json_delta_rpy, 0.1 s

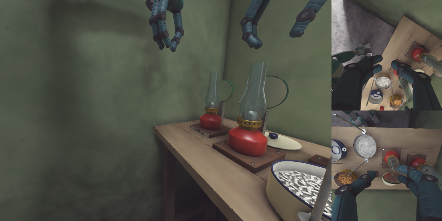R 504 -1 1070, -1 1 -100, 50 87 1, 45, tips 0 -32 146, 12 31 147, -12 31 147. L 461 221 1083, 0 2 -100, 99 -16 0, 18, tips 0 18 145, 12 -17 146, -12 -17 147. Base. Camera 175 50 966, 83 52 -20, 54 -84 0

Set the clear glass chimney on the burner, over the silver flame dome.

{"right": {"position": {"x": -23.2, "y": -9.6, "z": 3.2}, "rotation": {"roll": -0.4, "pitch": 0.1, "yaw": 0.0}}}
